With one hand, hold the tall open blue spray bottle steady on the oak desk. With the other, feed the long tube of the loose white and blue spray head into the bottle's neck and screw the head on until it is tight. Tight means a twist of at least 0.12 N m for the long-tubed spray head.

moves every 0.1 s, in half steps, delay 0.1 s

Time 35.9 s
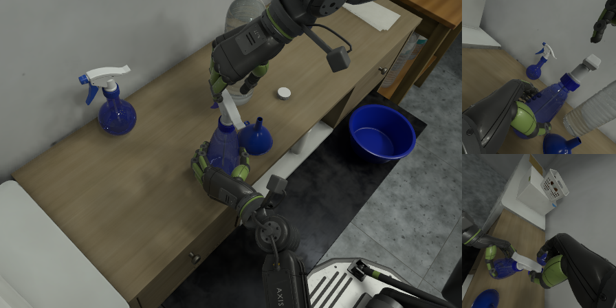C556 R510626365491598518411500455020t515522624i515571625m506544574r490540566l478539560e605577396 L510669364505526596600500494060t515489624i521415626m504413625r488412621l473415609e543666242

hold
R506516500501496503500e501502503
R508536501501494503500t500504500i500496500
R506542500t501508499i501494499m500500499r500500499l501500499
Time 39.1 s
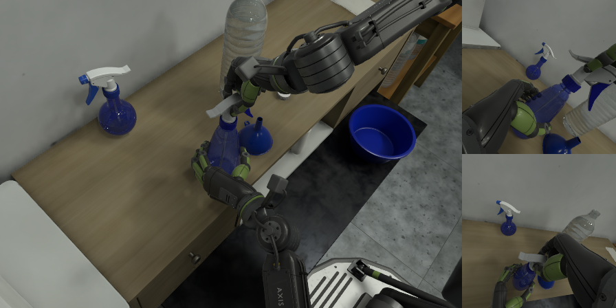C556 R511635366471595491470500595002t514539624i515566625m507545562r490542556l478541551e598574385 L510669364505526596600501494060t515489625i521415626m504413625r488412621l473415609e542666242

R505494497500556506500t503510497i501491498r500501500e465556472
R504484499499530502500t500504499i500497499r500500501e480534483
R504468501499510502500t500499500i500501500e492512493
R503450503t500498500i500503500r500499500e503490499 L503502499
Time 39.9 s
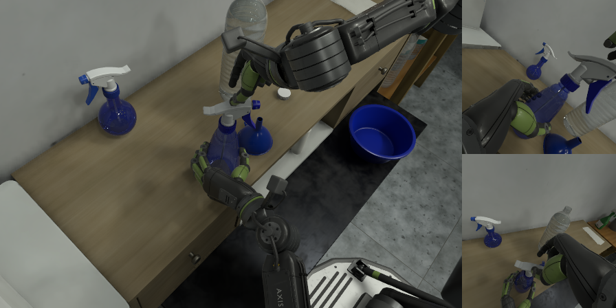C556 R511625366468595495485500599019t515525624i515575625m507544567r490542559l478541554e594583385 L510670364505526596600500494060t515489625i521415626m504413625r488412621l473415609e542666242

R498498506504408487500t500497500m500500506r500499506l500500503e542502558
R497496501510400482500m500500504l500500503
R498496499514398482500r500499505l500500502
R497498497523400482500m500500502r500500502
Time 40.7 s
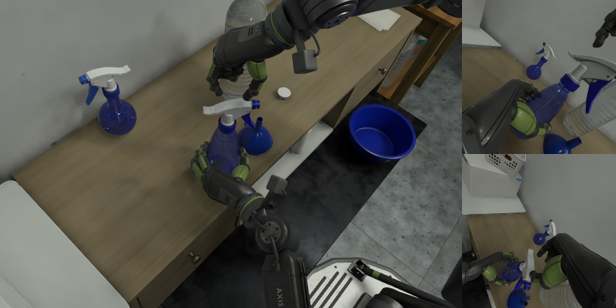C556 R510625365500600506400500496020t515523624i515572625m507543574r490540566l479540559e603587397 L510670364505526596600500494060t515489625i521415626m504413625r487412621l473415609e543666242

R507500498531400508500e508522513
R509500499527400513500l500499501
R508498501520400515500e505532510
R508500503514400515500e494538500
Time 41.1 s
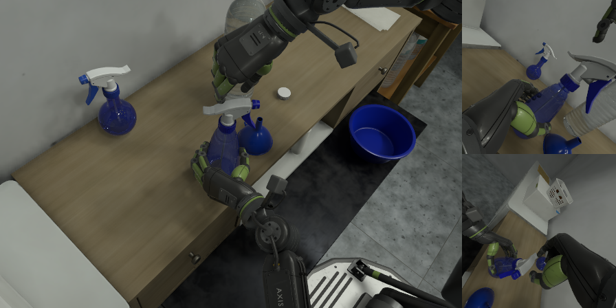C556 R511625365481596519429500430020t515523624i515572625m507543574r490540566l479539560e604593400 L510669364505526596600500494060t515489625i521415626m504412625r487412621l473415609e543666242

R507498504508402513500
R505500504504408508500
R503498503503418505500
R504498501501448503500
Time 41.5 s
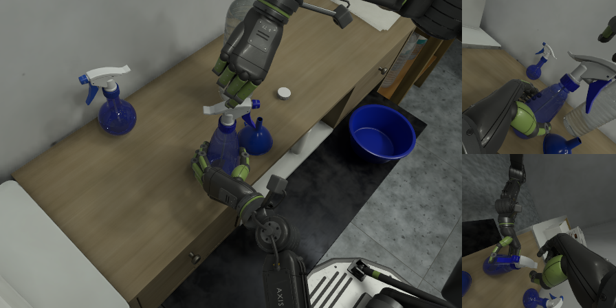C556 R511626366467594506481499402020t515522624i515572625m507543574r490540566l479539560e600598396 L510669364505526596600500495060t515489625i521415626m504412625r487412621l473415609e542666242

hold
hold
R504498501500500500500
R502498501
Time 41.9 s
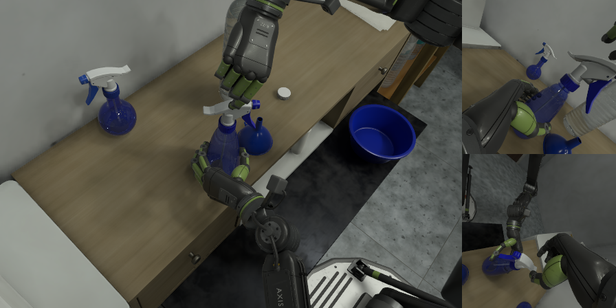C556 R511625366466594501496499400020t515522624i515572625m507543574r490540566l479539560e596598391 L510669364505526596600500494060t515489625i521415626m504412625r487412621l473415609e543666242

hold
R502500501502498501500
R501516504502488501500e489492488
R499532508500476500500t500504500i500495500e478496470
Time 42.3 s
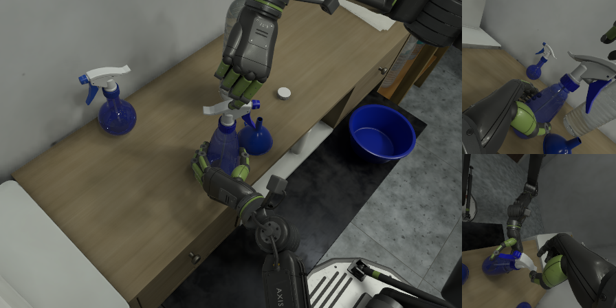C556 R511626366466594501498500400020t515522624i515572625m507543574r490540566l479539560e596598391 L510669364505526596600500494060t515489625i521415626m504412625r487412621l473415609e543666242

R500540506500480500500t501505499i501494499l500500499e482500477
R502542501t500502500i500497500l500501500e496510494
R504524501500498500500t500503501i500501500
hold
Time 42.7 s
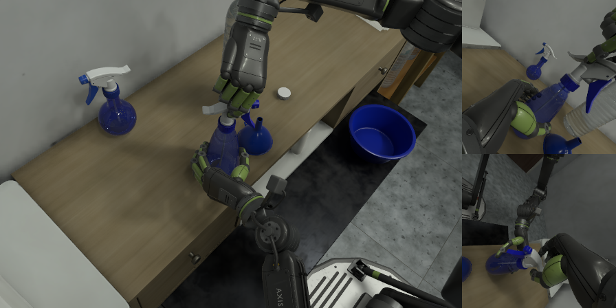C556 R510635366467594497509500400015t515526624i515568625m507543574r490540566l479539560e593598387 L510670364505526596600500494060t515489625i521415626m504412625r487412621l473415609e543666242

Rt500503500
Rt500505500
Rt500505500
hold
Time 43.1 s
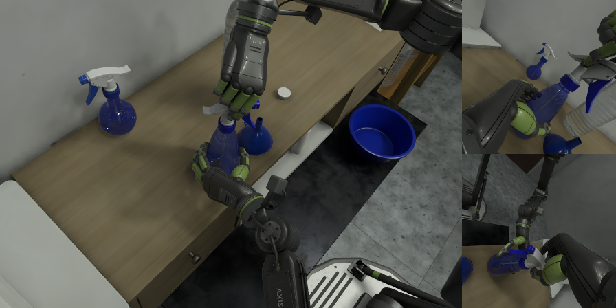C556 R510635366467594497510500400010t515531624i515570625m507544574r490540566l478540560e593599387 L510669364505526596600500495060t515489625i521415626m504412625r487412621l473415609e542667242

Rt500504500
Rt500504500
Rt500504500
Rt500504500
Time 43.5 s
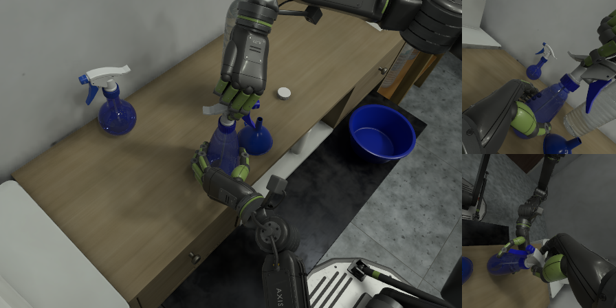C556 R510635366467594497510500400006t515536625i515570625m507544574r490540566l478540560e593599387 L510669364505526596600500495060t515489625i521415626m504412625r487412621l473415609e542667242

Rt500505500
Rt500506498i500494499
Rt501515494i502484496m500500497r500500497l500500498
R503498499500504500500t502516493i503482495l501500497
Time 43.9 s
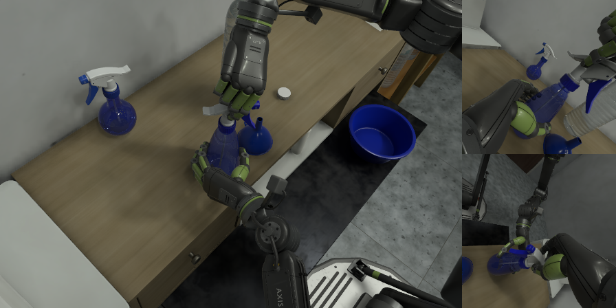C556 R510635367467594497510500400003t515538625i515569625m507543574r490540566l478540560e593599387 L510669364505526596600500495060t515489625i521415626m504412625r487412621l473415609e542667242

R503496499499520502500t502517493i503482495m500500497r500500497e520496530
R503496497499542502500m500500497r500500497l501501497
R505496497500566500500t502518493i502482495m500500497r500500497
R504496495499584497500t502522491i502479493m500500497r500500497l500500498e551472550
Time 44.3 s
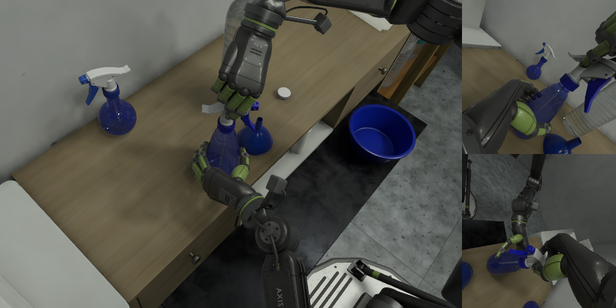C556 R510636366467594504488500401001t515539624i516566625m507544570r490540562l479540556e598598393 L510669364505526596600500494060t515489625i521415626m504412625r487412621l473415609e543666242

R500496494496590494500t503524489i503477492m500500497r500500497l500500498
R498496493492588491500t503527487i503475490m500500497l500500498 Lt498481498i500509500m501506500r501504500
R497496497487590487500t504528486i503473489m500500497r500501498l500501498e506434489
R497496501481592487500m500500497r500501498l500501498
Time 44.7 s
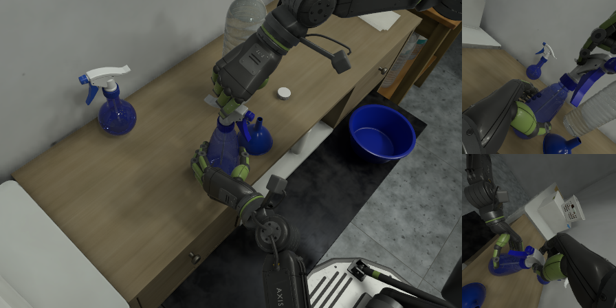C556 R510636366483597519424500435000t515540624i515566624m507544566r490540558l479541553e606586399 L510669364505526596600500494060t516488625i521414626m505412625r487412621l473415609e542666242

R497496503477594488500m500501498
R499496504472596491500m500501498r499501499l500501498e489448469
R501498504468598496500 Lt496482497i499510499m500507499
R503498505466598501500
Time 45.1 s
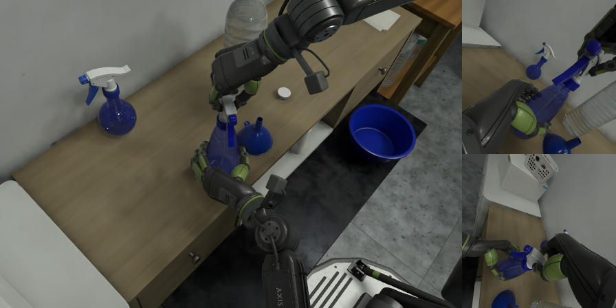C556 R510635366499600505400499499000t515540623i515566624m507545563r490542556l478542551e604575394 L510669364506526596600500494060t516488625i521414626m505412625r488412621l473415609e542666242

R504498506468598506500t504527487r500502499
R507498504471596511500
R508500503474596515500
R506500502479596518500e480496472
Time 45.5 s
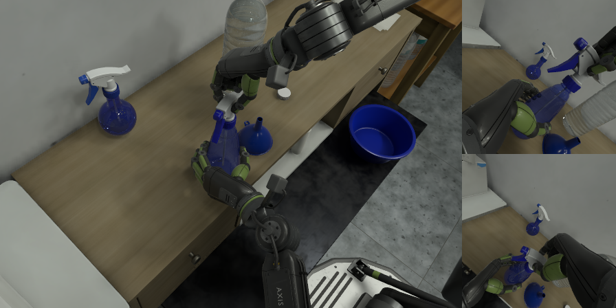C556 R510635367491599488418499557000t515540623i515566625m507545563r490543556l478542550e604570390 L510669364506526596600500494060t515489624i521415625m505412625r488412621l473415609e542666242

R506500500485598520500e469528479
R505498497490598518500t504524489i504475491e456562481
R503498497493588515500t504519492i503480493e449576475
R503498497499570510500e454564466
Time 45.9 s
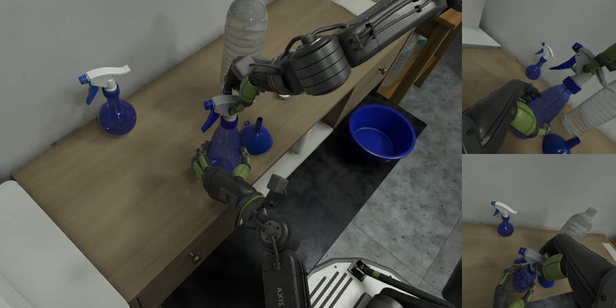C556 R510636366469595494482501598000t515540623i516566625m507545563r490543556l478542550e595580384 L510669364506526596600500494060t514489624i521415625m505413625r488412621l473415609e542666242

R504490499501546504500t502510496i501489497e468544470 Lt499480497i500508500
R506478500501522503500t500501500i500499500e484526486
R505460504t500499500i500502500e495504496
R505444504t500498500i500504500
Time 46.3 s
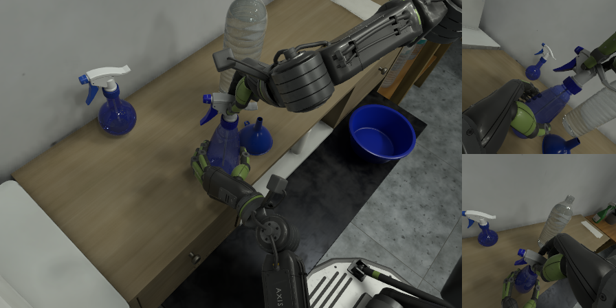C556 R510634366466594501504500600004t514537624i515568625m507545563r490543556l478542550e591586380 L510669364505525597600501494060t514490624i522416625m505413625r488412621l473415609e542666242

R504448501500488500500t501489500i501507500m500499502r500499502l500499501
R502474501499464497500t501486500i500506500m500499506r500498504l500499503 Lt500480498i499508500
R501494503500440494500i500501500m500499508r500496505l501498506
R500500506504418489500t500494500i499497500m500499507r500498506l501499504
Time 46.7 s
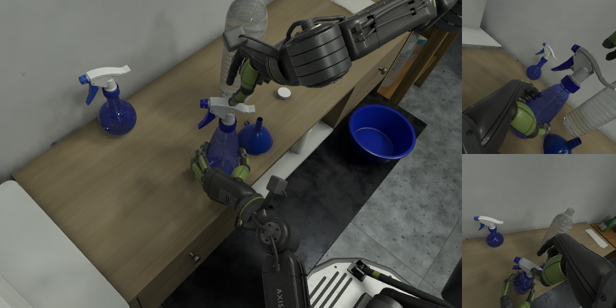C556 R510626366467594495486500599018t515526624i516575625m507543567r490542559l478541553e593583383 L510669364505526596600500495060t515489624i521415626m505413625r488411621l473415609e542666242

R499498504508404484500m499500505r500500504e541504554
R498496499513400481500m499500503r500501503l500500502
R497496497519398481500r500500502
R497498497525398483500m500501502r500500502
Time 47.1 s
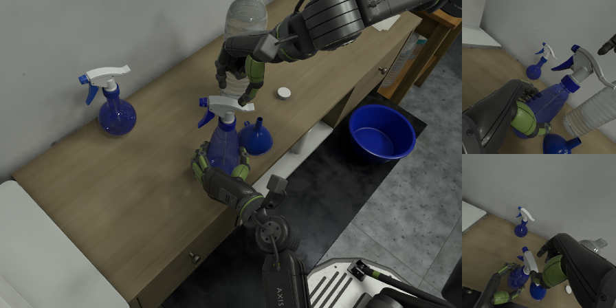C556 R510626367488598486426500567020t515523624i515572625m506543573r490541564l478540557e601584394 L510669364505526596600500495060t515489624i521415626m505412625r488411621l473415609e542666242

R499498496529400489500r500500502l500500502e507508511
R502498494533400494500
R504496495534400499500
R506498496532398504500l501499501
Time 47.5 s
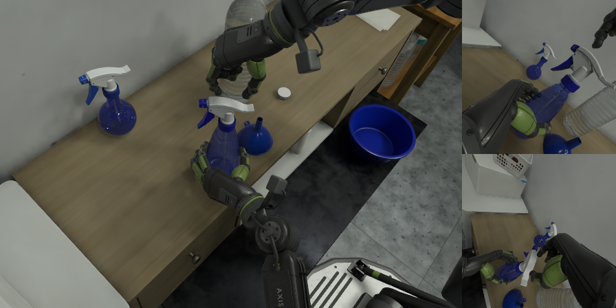C556 R510626366499600508401500489020t515522624i515572625m506544574r490540566l478540559e603588397 L510669364505526596600500494060t515489624i521415626m505412625r488411622l473415609e543666242

R507500498528398511500
R509500499525400514500e508536513
R509498503518400514500e501534504
R508498503512402515500e486538491
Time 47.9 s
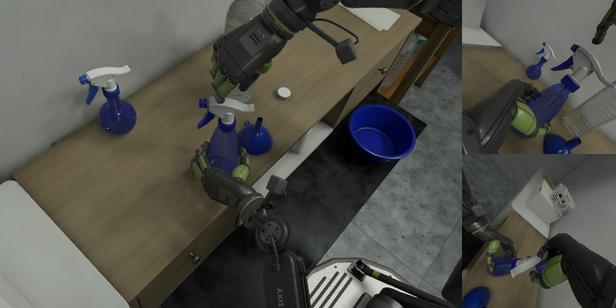C556 R510626366482597519428500431020t515522624i515572625m506544574r490540566l479539560e604593399 L510669364505526596600500495060t516489624i521415626m505412625r488411621l473415609e543666242

R505500504506406513500e474532477
R504500506504412508500
R503498503501428503500e456490448
R502500501502460501500
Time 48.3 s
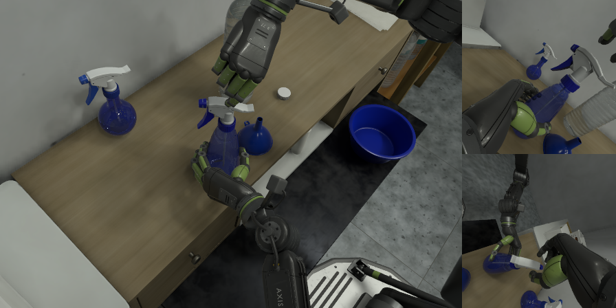C556 R510626366467594504486499401020t515522624i515572625m506544574r490540566l479539560e599599395 L510669364505526596600500495060t516489624i521415626m505412625r488412622l473415609e542667242

hold
hold
hold
hold
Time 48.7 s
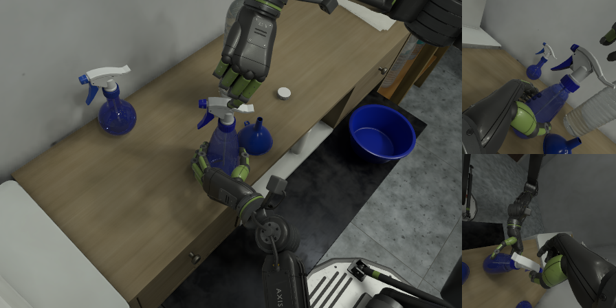C556 R510626366466594501497500400020t515522624i515572625m506544574r490540566l479539560e596597390 L510669364505526596600500495060t516489624i521415626m505412625r488412622l473415609e542667242

R501518504500488500500e492500487
R500536506498478499500t500504500i500495500e480502472
R499544504498482499500t501508499i501493499m500500499r500500499l500500499e482502477
R502538501t500504500i500496500m500499500r500499500l499500500e496508494
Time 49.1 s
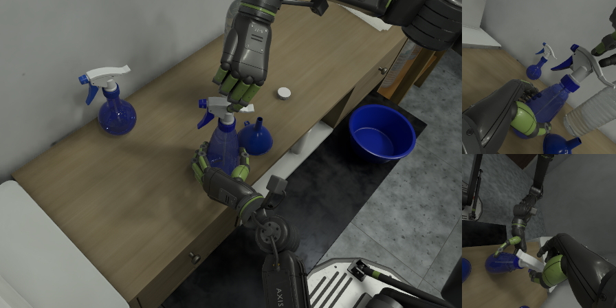C556 R510633367467594497507499400015t515526624i515568625m506544574r490540566l479539559e593598387 L510669364505526596600500495060t516489624i521415626m505412625r488412622l473415609e543666242

R504522501t500504500i500496500m500499500r499500500l500500501e503508503
Rm500500501r500500501l500500501
Rt500503500i500496500
Rt500504500i500501500m500501500
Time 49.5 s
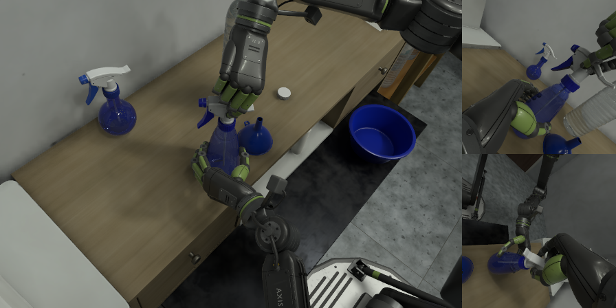C556 R510636367467594497508499400009t515530624i515565625m506543574r490540567l478539560e593599387 L510669364505526596600500495060t516489624i521415626m505412625r488412622l473415609e542667242

Ri500501500
Rt500504500
Rt500504500
Rt500504500
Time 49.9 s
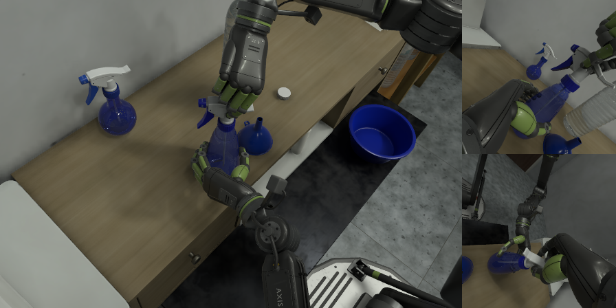C556 R510636367467594497508499400007t515533624i515567626m506544574r490540567l478539560e593599387 L510669364505526596600500495060t516489624i521415626m505412625r488412622l473415609e542667242

Rt501506498i501492498r500500499l500500499
Rt502516494i503480494m500500497r500500497l501500497
Rt503526488i505470488
R502496501502504501500t503528487i505471487m500500497r500500497l501501497
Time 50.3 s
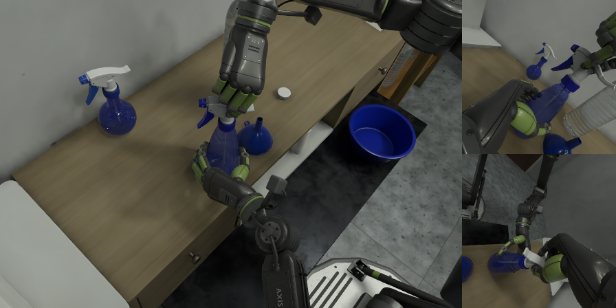C556 R510636367467594497508500400004t516535624i516564625m506544573r490540565l479539558e593599387 L510669364505526596600500495060t516489624i521415626m505412625r488412622l473415609e542667242

R503496499502524501500t503529487i505471488m500500497r500500497l501500497e527496532
R505496497499548502500t503528487m500500497r500500497l500500498
R506496496498570499500m500500497r500500497l500500498
R502498494497586495500m500500497r500500497l500500498e548468545
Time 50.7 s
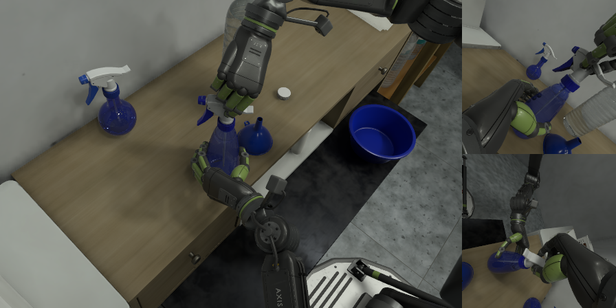C556 R510636367467594506483500401003t515536624i516563625m506544569r490540561l479539555e598598394 L510669364505526596600500494060t516488625i521415626m505412625r488412622l473415609e542667242

R500498494494590492500
R497498495490590491500m500500497r500501497l500501498e518434504
R497498497487590487500 Lt497481497r501504500
R497498501481592487500m500500497
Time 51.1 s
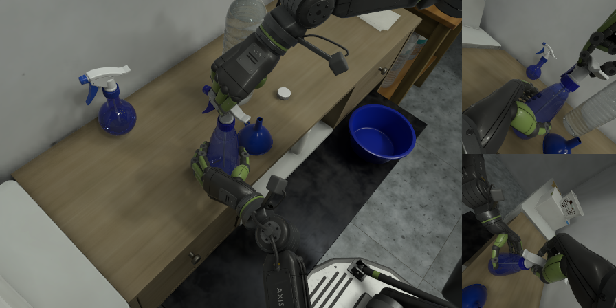C556 R510636367485597519421500439003t515536624i517563625m506544565r491541557l479540552e605585399 L510669364505526597600500494060t516488625i521414626m505412625r488412622l473415609e543666242

R499498504477594488500t505528487m500501498r499501499l500501499
R501498504471596493500e492448468
R501498504468598496500
R503498505468596502500r500502499l500501499
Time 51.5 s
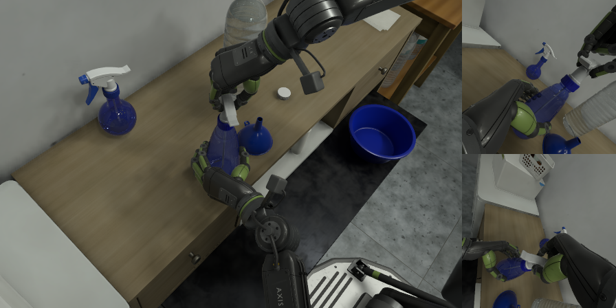C556 R509636367500600504400500504003t514536624i517563625m506545563r490541557l478541551e604574392 L510669364506526597600500494060t516488624i521414626m505412625r488412621l473415609e542666242

R504500506468594508500
R507500504470594513500e494490487
R508500501475596517500e487514494
R507500498479600518500e476520484
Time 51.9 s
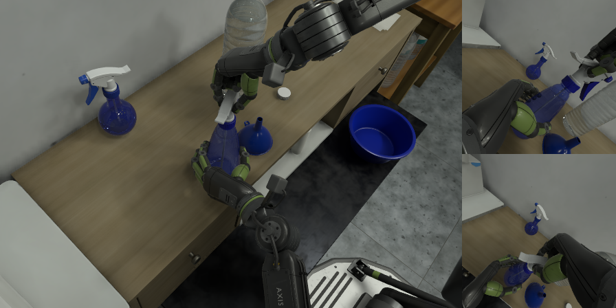C556 R510636367490599487420499560003t514537623i517563625m506545563r490543556l478542551e603570390 L510669364506526596600500494060t516488624i521415626m505412625r488411621l473415609e542666242

R505498497485604520500e462536475
R504498495492598518500e453556470
R503498497496578513500t508527488i504471487e454560468
R503492499497554508500t505516494i502482494e467546472
